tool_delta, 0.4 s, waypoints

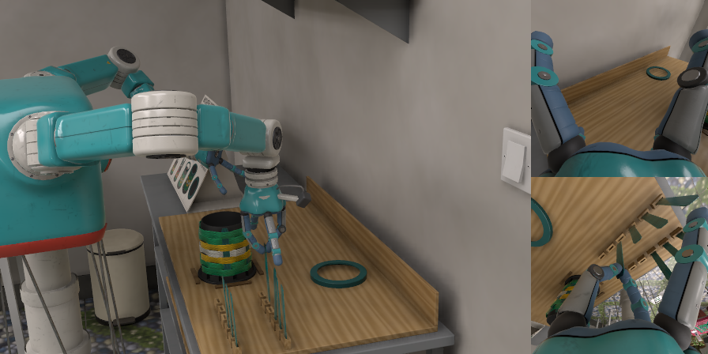R -23 511 1238, 1 100 1, -97 1 -25, 0, tips 0 -5 123, 93 0 111, 0 6 123, -93 0 111. L -81 480 1749, 89 14 -43, -22 -70 -68, 126, tips 0 94 109, 92 0 111, 0 -94 110, -95 0 109. Base. Camera 1492, -1 29 96, 100 4 0

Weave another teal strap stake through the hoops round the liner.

R433498442500500488500t500506497i492500506m500492495r508500506 L500500500t500499500i502500499m500500500r501500500 B500500500
